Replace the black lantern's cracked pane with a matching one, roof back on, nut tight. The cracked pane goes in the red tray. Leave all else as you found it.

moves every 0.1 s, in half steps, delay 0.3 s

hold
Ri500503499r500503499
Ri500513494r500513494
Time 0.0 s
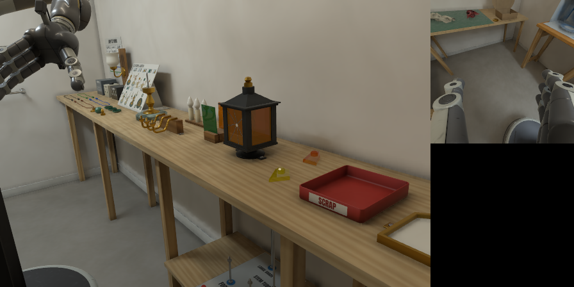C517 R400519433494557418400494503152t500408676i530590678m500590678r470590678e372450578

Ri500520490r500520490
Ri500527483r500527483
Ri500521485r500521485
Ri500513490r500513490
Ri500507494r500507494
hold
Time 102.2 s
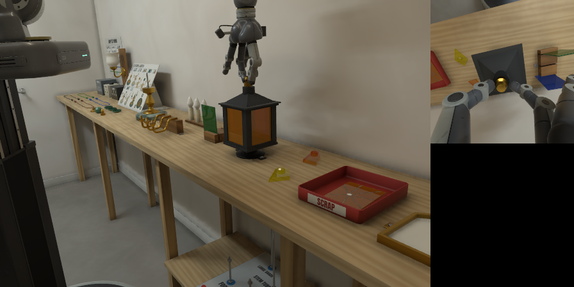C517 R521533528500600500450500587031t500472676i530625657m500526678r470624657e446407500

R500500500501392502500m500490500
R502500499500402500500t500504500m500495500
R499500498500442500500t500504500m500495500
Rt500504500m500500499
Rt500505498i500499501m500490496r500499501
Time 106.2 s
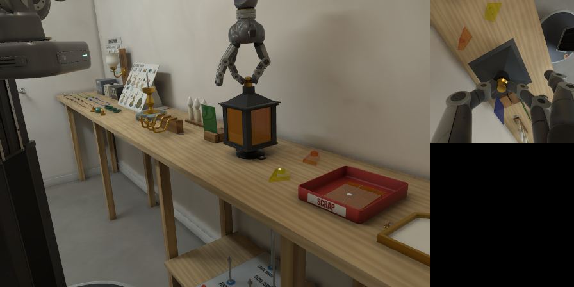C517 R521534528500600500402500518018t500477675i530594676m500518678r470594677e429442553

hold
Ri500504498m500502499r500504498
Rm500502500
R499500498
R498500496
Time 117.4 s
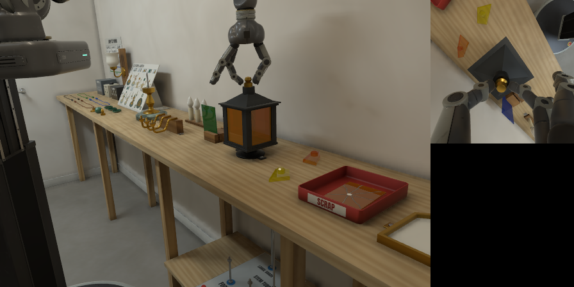C517 R521534528500600500400500493028t500473676i530615665m500524678r470614665e429438551

Rt500508497i500500501m500489496r500499501
R498500501500500500500t500518493i500494505m500475489r500493506
Rt500526488i500493506m500464480r500493506
Ri500490508m500466482r500492506
R500498500500518500500t500526488i500494504m500463480r500492506
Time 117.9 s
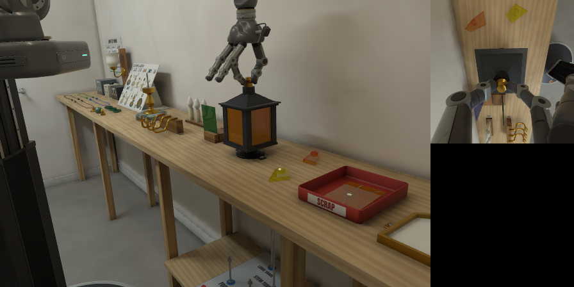C517 R521534528500600500413500451017t500477676i530623659m500518677r470622659e430432547

R498498501500562500500t500526488i500496503r500492506e493532520
R498498501499598498500i500499501r500492505
R497498503500610500500i500501499r500492505
R499498507502600499500r500492505
R501498513501560497500i500499500r500492505
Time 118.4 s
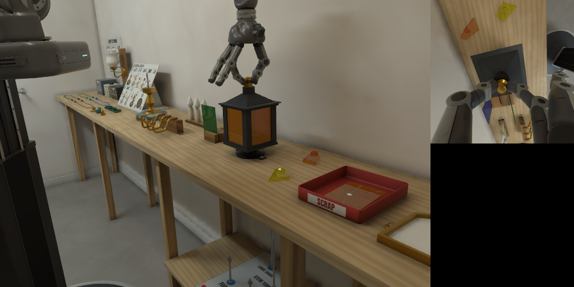C517 R522534527500600499400500491015t500478675i530608670m500517677r470610669e429439551

R502498516t500524489i500496502r500493504
Ri500494503r500496502
Ri500494503
Rt500517493i500497502m500474488
Rt500505498i500502499m500492497r500501500
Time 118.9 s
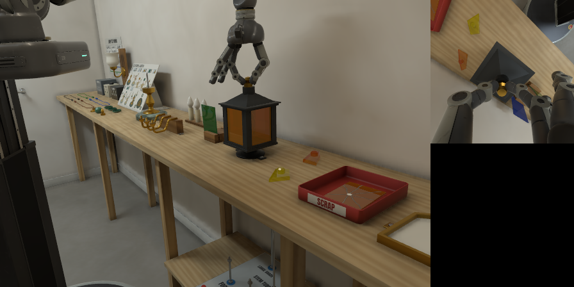C517 R521534526500600499407500538012t500481675i530604672m500516677r470599675e428445554

R503498518504500498500t500499500i500504498m500501500
Rt500498500m500502500
R503500514t500497500m500502500
R502500506t500499499m500501499
hold
Rt500501499
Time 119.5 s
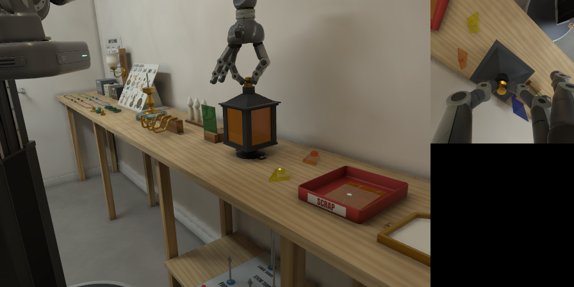C517 R521534528500600500407500538020t500476676i530605672m500520677r470599675e428444554

R500496500500498500500t500496499i500505497m500506500r500506496
R500486500500494500500t500489500i500512492m500511501r500512492
R499476498500486500500t500488500i500513491m500511501r500514491
R497466499499478498500t500493501i500511492m500507501r500516489
R495458498500470496500i500508493r500513490
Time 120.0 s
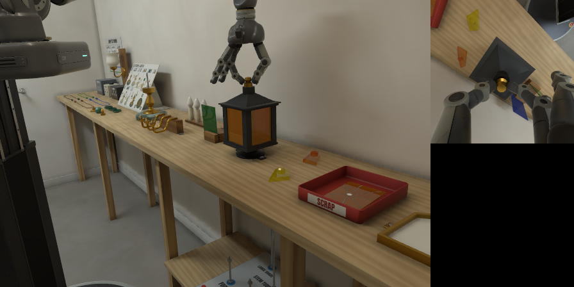C517 R521533528500600500407500537027t500473675i530608670m500523677r470602673e428443554

R485454495502460488500t500500501r500509492
R475456493502450480500i500505496m500501500r500505495
R468456491501442471500r500503497e427430502
R466454490500438468500i500504496e420424494
R465454488495436465500e418420484
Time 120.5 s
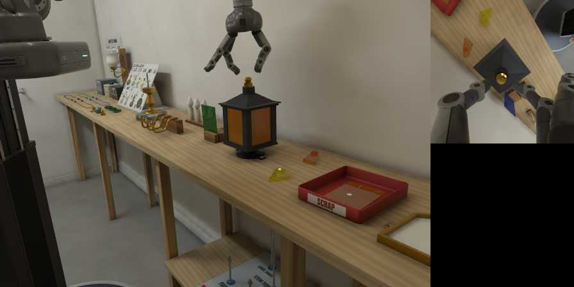C517 R520523527507600502401507508044t500464676i530620661m500532678r470622659e420430552

R464456486492438464500r500501500e418420473
R465458488489440461500
R465460488485442463500
R469462489482450466500
R475468491483458470500
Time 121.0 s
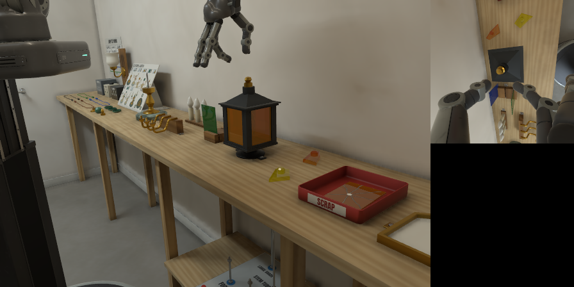C517 R511510525535593512421536451045t500465676i530624657m500533678r470625656e398408546

R483478494489472479500
R490488497493484488500
R497496499
hold
R500500500500500500500
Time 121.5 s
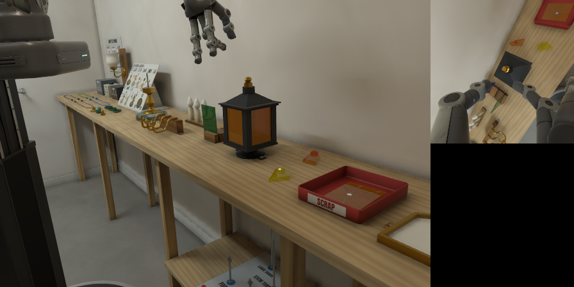C517 R504502522554583518458544421045t500465676i530625657m500533678r470625657e385394533

hold
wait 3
R501500502
hold
R501498502
hold
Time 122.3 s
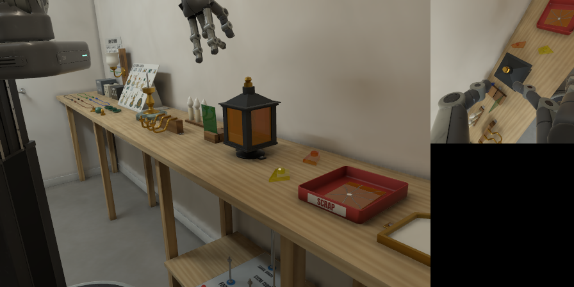C517 R504502522554582518460544420045t500465676i530625657m500533678r470625657e385394533

R500500500
hold
hold
hold
hold
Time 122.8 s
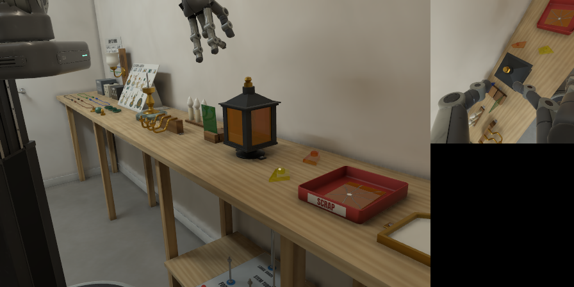C517 R504501523554582518460544420045t500465676i530625657m500533678r470625657e385394533

hold
hold
hold
hold
hold
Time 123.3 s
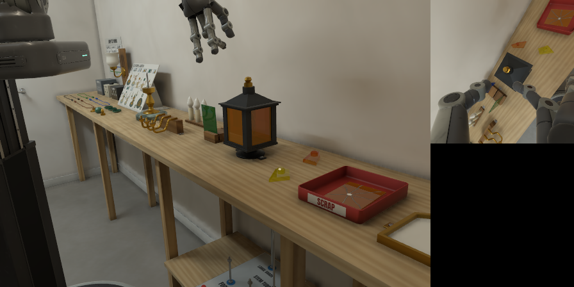C517 R504502523554582518460544420045t500465676i530625657m500533678r470625657e385394533

done
